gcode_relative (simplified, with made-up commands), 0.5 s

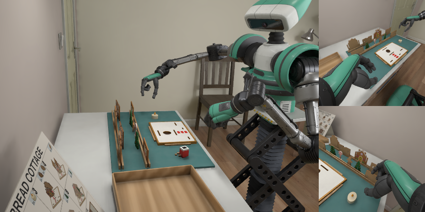R 536 -298 950, 17 43 -89, 93 22 29, 32, tips 15 14 125, 15 79 125, 6 44 74, -10 40 66, -21 39 60. L 363 226 992, -22 -49 -84, -93 37 3, 19, tips 15 -29 125, 24 -64 126, 6 -64 125, -10 -40 66, -21 -39 59. Base. Camera 788 1154 1387, -20 -93 -32, -98 20 5

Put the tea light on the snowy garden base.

T1 G91 G1 X-27.3 Y-1.8 Z-47.2 A11.0 B14.6 C0.8 S32.3
T2 G91 G1 X-2.1 Y-13.6 Z-26.6 A-0.2 B2.8 C-5.6 S19.4
